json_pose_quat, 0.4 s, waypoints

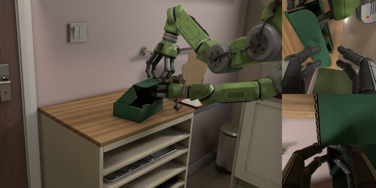R 594 -128 968, 100 -4 -8, 4 100 1, 0, tips 18 -9 144, 18 4 142, -18 6 145, -18 -7 143. L 529 -21 1050, 19 21 -96, -94 32 -11, 36, tips 19 26 146, 18 -26 147, -18 -26 147, -18 26 147. Base. Camera 73 1050 1327, 42 -86 -29, -89 -45 5
{"right": {"position": [0.594, -0.128, 0.968], "rotation": [0.680, 0.016, 0.733, -0.011], "gripper": 0.000, "thumb": [0.018, -0.009, 0.144], "index": [0.018, 0.004, 0.142], "middle": [-0.018, 0.006, 0.145], "ring": [-0.018, -0.007, 0.143]}, "left": {"position": [0.529, -0.021, 1.050], "rotation": [0.139, -0.584, 0.799, 0.031], "gripper": 0.036, "thumb": [0.019, 0.026, 0.146], "index": [0.018, -0.026, 0.147], "middle": [-0.018, -0.026, 0.147], "ring": [-0.018, 0.026, 0.147]}, "base": [0.000, 0.000, 0.000]}

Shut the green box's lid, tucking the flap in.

{"right": {"position": [0.593, -0.129, 0.966], "rotation": [0.680, 0.014, 0.733, -0.014], "thumb": [0.018, 0.003, 0.139], "index": [0.019, -0.021, 0.125], "middle": [-0.017, -0.014, 0.133], "ring": [-0.017, 0.019, 0.128]}, "left": {"position": [0.561, -0.054, 1.048], "rotation": [0.028, -0.654, 0.755, 0.033], "gripper": 0.041, "thumb": [0.019, 0.028, 0.146], "index": [0.018, -0.028, 0.147], "middle": [-0.018, -0.028, 0.147], "ring": [-0.018, 0.027, 0.147]}}
